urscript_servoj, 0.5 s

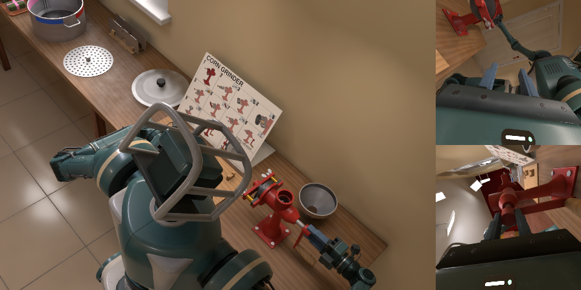R joints 35 52 -53 77 158 -73 -17, 450 -182 949, -1 100 1, -1 1 -100, 30. L joints -27 48 17 110 140 -86 -32, 279 250 993, 1 -100 0, -52 -1 86, 46. Torso joints 425. Base. Camera -306 -402 2154, 49 42 -76, 74 -67 10
servoj([0.6122, 0.9101, -0.9290, 1.3473, 2.7525, -1.2758, -0.2948]) # right
rq_move(186) # right
servoj([-0.4653, 0.8298, 0.3051, 1.9203, 2.4426, -1.4937, -0.5527]) # left
rq_move(149) # left
set_torso([0.425])
set_base([0.000, 0.000, 0.0000])

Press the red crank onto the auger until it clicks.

servoj([0.5881, 0.8924, -0.8908, 1.3698, 2.7202, -1.2565, -0.2706]) # right
rq_move(254) # right
servoj([-0.4661, 0.8297, 0.3059, 1.9210, 2.4427, -1.4938, -0.5527]) # left
set_base([0.000, 0.000, 0.0001])
